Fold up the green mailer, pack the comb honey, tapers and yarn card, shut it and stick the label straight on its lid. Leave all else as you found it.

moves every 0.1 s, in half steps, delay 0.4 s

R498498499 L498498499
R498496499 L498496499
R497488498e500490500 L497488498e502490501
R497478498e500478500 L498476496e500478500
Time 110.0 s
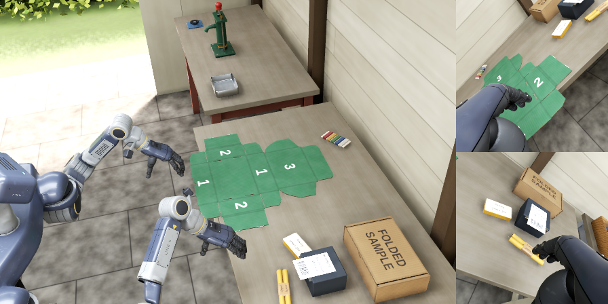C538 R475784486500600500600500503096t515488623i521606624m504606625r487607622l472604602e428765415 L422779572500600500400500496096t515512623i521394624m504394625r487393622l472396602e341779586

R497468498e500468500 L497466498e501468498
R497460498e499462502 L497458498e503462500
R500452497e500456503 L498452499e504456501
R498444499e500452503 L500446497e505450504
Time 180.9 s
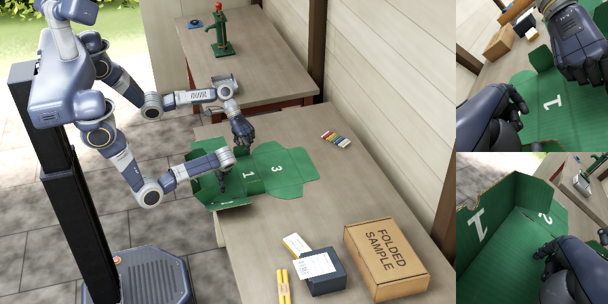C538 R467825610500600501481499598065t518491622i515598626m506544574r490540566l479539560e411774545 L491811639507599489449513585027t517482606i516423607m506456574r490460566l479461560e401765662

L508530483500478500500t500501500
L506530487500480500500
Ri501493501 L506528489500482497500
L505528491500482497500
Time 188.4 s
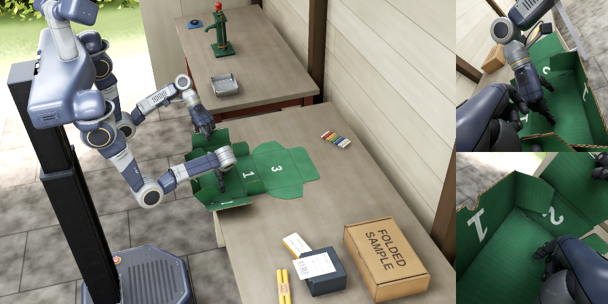C538 R467825610500600501481499598064t518492623i515599625m506544574r490540566l479539560e411775545 L453793637507599488448514584029t516483607i516423607m506456574r490460566l479461560e372778648

L506498566e520494526
Ri501493501 L508488583
Ri501494501 L503468567504506501500
Ri501495501 L501446531506512502500
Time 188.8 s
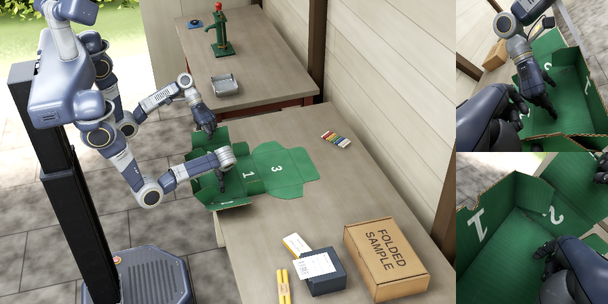C538 R467825610500600501481499598064t518492623i515599625m506544574r490540566l479539560e411775545 L454794643507599488448514584029t516483607i516423607m506456574r490460566l479461560e374777649

Ri501496501 L512446502509520505500
L526462487511526506500
L524480486507518503500
hold
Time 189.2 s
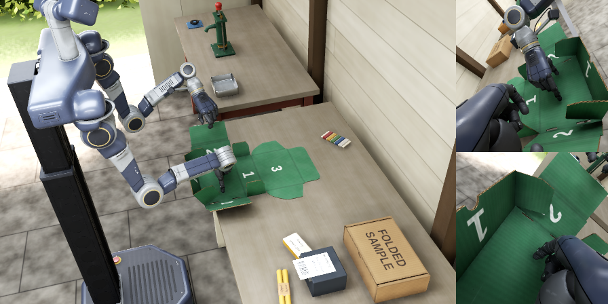C538 R467825610500600501481499598064t518491623i515598626m506544574r490540566l479539560e411775545 L455790657507599489450513586029t516483607i516423607m506456574r490460566l479461560e380775656

L500498497500502500500
hold
hold
hold
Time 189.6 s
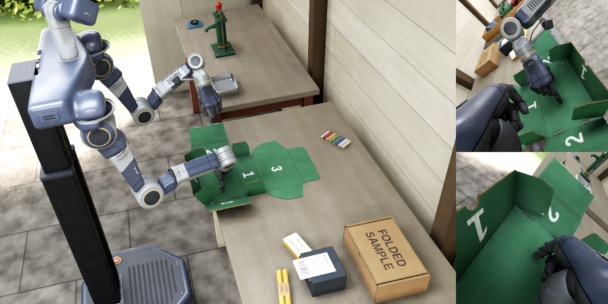C538 R468825610500600501481499598064t518492623i516599626m506544574r490540566l479539560e411775545 L459783656503600494462506592028t516483607i516423607m506456574r490460566l479461560e390771662

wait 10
Rt500500499
hold
Ri501496501
Rt502500501
Rt501500501
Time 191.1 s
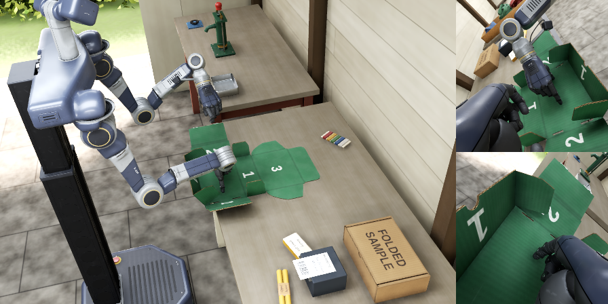C538 R467825610500600501481499598064t518492623i515599626m506544574r490540566l479539560e411775545 L459782655503600494463507593028t516483607i516423607m506456574r490460566l479461560e390771662

hold
hold
hold
hold
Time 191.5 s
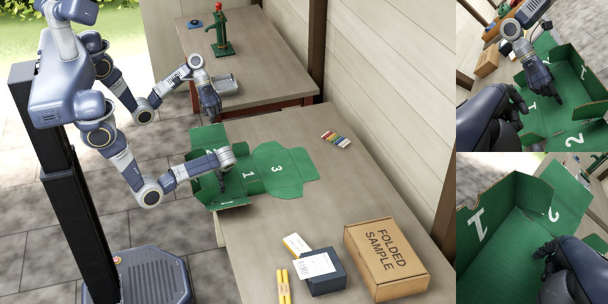C538 R468825610500600501481499598065t518491623i515599626m506544574r490540566l479539560e411775545 L459782655503600494463507593028t516483607i516423607m506456574r490460566l479461560e390771662

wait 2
Li500500501
Lt501502505i500496507m500500506r500501501
Lt502509513i501487515m499495524r500501515l501502506
Lt499519516i502477515m498470544r498488541l500499527
Lt500524511i504480509m498447542r497453552l496474546
Lt500519504i504490503m499450524r497438537l491440536
Lt499509500i503495500m500472506r499448512l491440513
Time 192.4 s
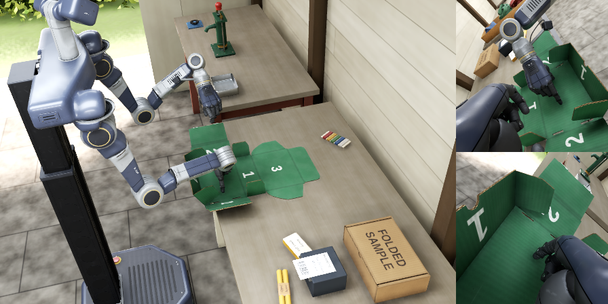C538 R468825610500600501481499598064t518492623i516599626m506544574r490540566l479539560e411775545 L459782655503600494463507593035t517486613i516417616m506457584r490461571l479462562e390771662

Lt498503499m500484500r501479500l497465496
Lr501490498l500486494
hold
Lt500501500r500496499
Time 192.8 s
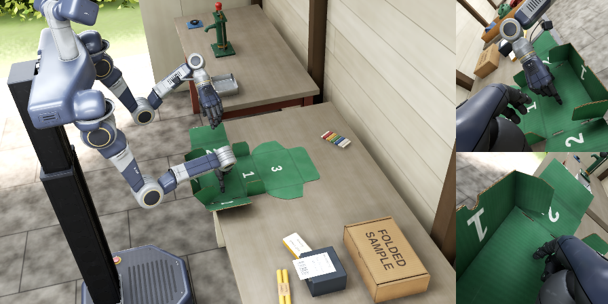C538 R468825610500600501481499598064t518492623i516599626m506544574r490540566l479539560e411775545 L459782655503600494463507593096t517511624i520396625m504402626r487403623l472410608e390771662

hold
hold
hold
hold
